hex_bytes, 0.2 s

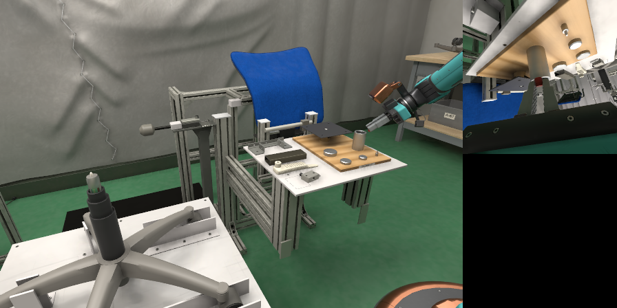R 514 367 979, -76 64 13, -17 0 -99, 12. Base. Camera 471, -1 43 90, 100 3 0

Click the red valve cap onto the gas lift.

67B845728800800800FED800800800
